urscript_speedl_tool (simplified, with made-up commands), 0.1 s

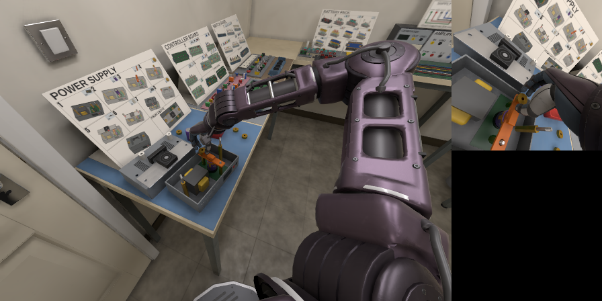R -76 389 388, 1 100 -1, -79 1 62, 25, tips 13 20 105, 20 59 106, 5 58 105, -8 34 54, -18 33 49. Base. Head -31 46. Camera 482, 0 72 70, 100 0 0

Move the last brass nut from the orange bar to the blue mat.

speedl(in_tool([0.000, 0.000, 0.000, -0.01, -0.01, 2.15]), a=5)
rq_move(176)
set_thumb([0.000, 0.000, 0.000])
set_index([0.000, 0.000, 0.000])
set_middle([0.000, 0.000, 0.000])
set_ring([0.000, -0.001, 0.010])
set_little([0.000, 0.000, 0.000])
set_base([0.000, 0.000, 0.00])
set_head([0.00, 0.00])
